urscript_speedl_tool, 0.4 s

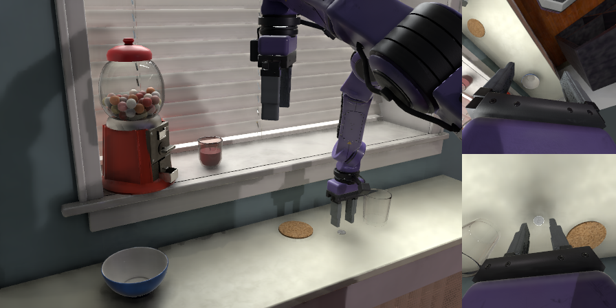R 319 584 1141, 0 100 0, -88 0 -47, 42. L 80 171 768, 0 100 0, -29 0 -96, 94. Camera 1273, 0 32 95, 100 0 0

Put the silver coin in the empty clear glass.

speedl(in_tool([0.001, -0.001, 0.056, 0.00, 0.00, 0.00]), a=5) # right
rq_move(169) # right
speedl(in_tool([0.000, 0.000, 0.000, 0.00, 0.00, 0.00]), a=5) # left
rq_move(0) # left
